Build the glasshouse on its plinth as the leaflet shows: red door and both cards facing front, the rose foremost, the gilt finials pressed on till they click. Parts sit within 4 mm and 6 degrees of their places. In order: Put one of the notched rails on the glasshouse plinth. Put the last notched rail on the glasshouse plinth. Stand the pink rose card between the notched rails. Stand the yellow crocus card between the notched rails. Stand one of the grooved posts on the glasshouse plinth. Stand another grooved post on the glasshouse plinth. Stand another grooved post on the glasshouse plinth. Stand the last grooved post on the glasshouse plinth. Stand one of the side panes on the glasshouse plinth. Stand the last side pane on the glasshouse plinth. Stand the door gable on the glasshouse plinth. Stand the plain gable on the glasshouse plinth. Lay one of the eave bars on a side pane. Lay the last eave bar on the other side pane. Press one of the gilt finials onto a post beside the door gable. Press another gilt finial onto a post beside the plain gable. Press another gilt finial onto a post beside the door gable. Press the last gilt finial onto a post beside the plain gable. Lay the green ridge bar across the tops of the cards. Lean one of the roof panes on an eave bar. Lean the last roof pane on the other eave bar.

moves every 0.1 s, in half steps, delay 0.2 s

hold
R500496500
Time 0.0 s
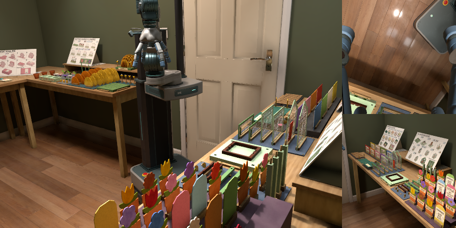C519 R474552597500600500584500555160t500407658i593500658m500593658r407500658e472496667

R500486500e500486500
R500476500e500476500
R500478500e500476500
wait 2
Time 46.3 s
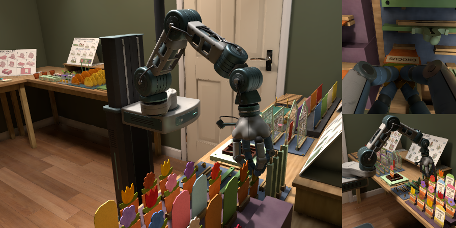C519 R555608435509598480599494515009t500487657i515500657m500515657r485500658e508507494

Rt500503498i498500499m500498499r503500498
Rt500508496i492500495m500491495r510500494
Rt500512494i486500491m500484492r517500491
Rt500514493i482500489m500481490r521500489
hold
Rr519500489
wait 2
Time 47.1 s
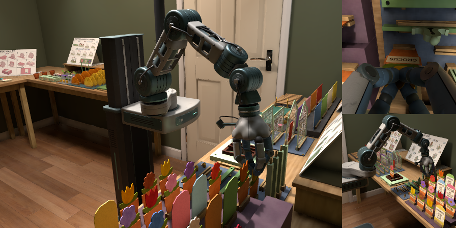C519 R555608435509598480599494515003t500490657i511500657m500512657r488500658e508507494

R502480501
R502458504
R505438519502500501500
R508434542e482478534
R513450571502500504500
R515470595504500505500
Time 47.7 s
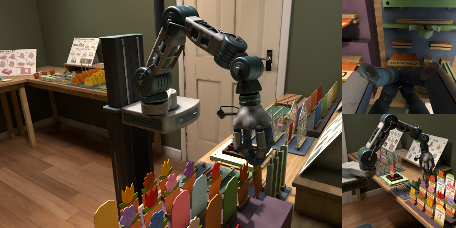C519 R556599437509598481599494515002t500490658i511500657m500511657r488500657e506505497

R521488607505500506500
R523498608505500506500
R521500607505500506500
R520500609505500506500
R520502609505500506500
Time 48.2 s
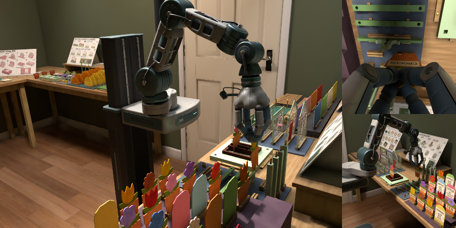C519 R560593462504598483599498515002t500490658i511500657m500511657r488500657e504499509

R520502609506500505500
R521502607506500505500
R521502607505500506500
R521504604505500506500i483499490m500484491r518499490
R519508593505500504500
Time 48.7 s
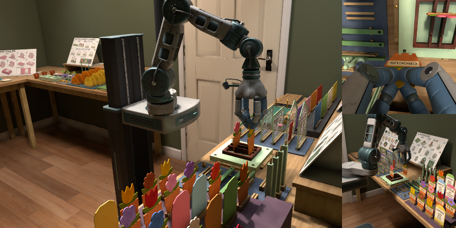C519 R566594491500599487599502515002t500490658i511500657m500511657r488500657e505496518

R512516567505500504500
R506522538i483499490r518499490
R502516514i483499490r518499490
R500506503i483499490r518499490
Ri483499490r518498490
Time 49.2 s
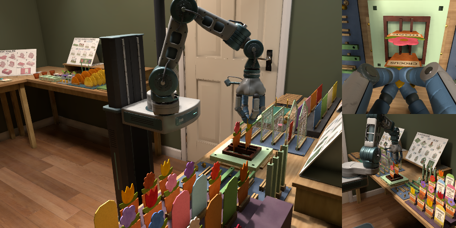C519 R570597509496599490599505515002t500490658i511500657m500511657r488500657e510495523

Ri483498490r518498490
Ri483498490r518498490
R500500500500502500500i483498490r518498490
R501502498499506502500i483498490r518498490
R502504497496506502500i483498490r518498490
R501506498i483498490r518498490
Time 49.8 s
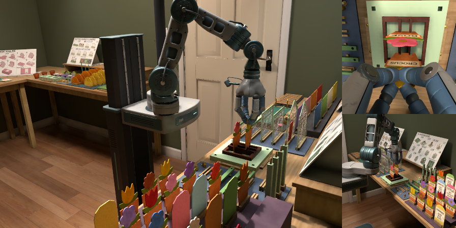C519 R570598509496599490599505514002t500490658i511500657m500511657r488500657e511495523

R500508500i483498490r518498490
R500510500i483498490m500485491r518498490
R500510500i483498490r518498490
R500512500i483498490r518498490
R500514500i483498490r518498490
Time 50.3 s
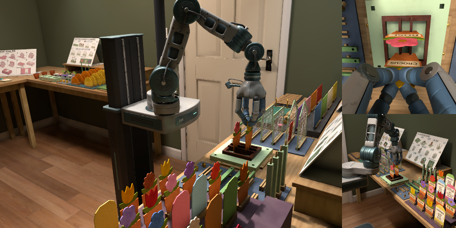C519 R570600508495599488599506512002t500490658i511500657m500511657r488500657e513496523

R500516500i483498490r518498490
R500516500i483498490r518498490
R500514500i483498490r518498490e502510497
R500510500i483498490r518497490
Ri483497490r518497490
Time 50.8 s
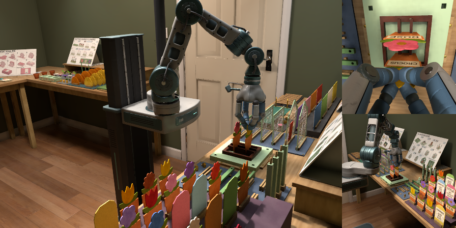C519 R570604508495599488599506512002t500490658i511500657m500511657r488500657e515497523

R500502500i483497490r518497490
Ri483497490r518497490
Ri483497490r518497490
Rt500510495i487498493m500489494r514498493
Rt500503498i495499498m500496498r505499498
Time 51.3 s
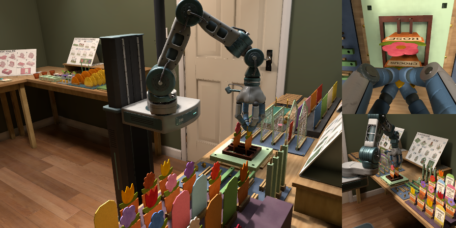C519 R570604508495599488599506512002t500490658i511500657m500511657r488500657e515498523

Rt500499500i501500500m500501500r499500500
Rt500497500i503500500m500503500r497500500
Rt500495500i505500500m500505500r495500500
Rt500490499i510500500m500510500r491500499
Rm500509500r492500499
Rt500495500i504500500m500504500r496500500
Rt500499500
Rt500501500i499500500m500498500r501500500
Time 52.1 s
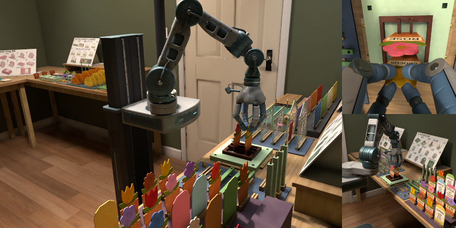C519 R570605508495599488599506512022t500480657i520500657m500521657r480500657e515498523

Rt500501500r501500500
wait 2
R500480500
R499458502
R495432504
R487418510502498501500
